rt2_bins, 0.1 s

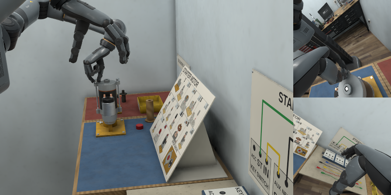R 503 -218 1285, 0 0 -100, 100 0 0, 96, tips 17 -13 122, 29 106 123, 6 107 125, -18 107 121. L 353 415 1063, 2 -1 -100, 91 41 1, 0, tips 16 -34 123, 24 -56 124, 6 -44 66, -13 -41 58. Base. Camera 675 -1080 1461, -7 95 -31, 100 6 -5

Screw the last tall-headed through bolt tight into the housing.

0 128 128 128 128 128 128 0 128 128 128 128 128 128 128 128 128 128 128 128 127 129 128 129 127 86 255 128 128 128 128 128 128 128 127 127 128 128 128 128 128 128
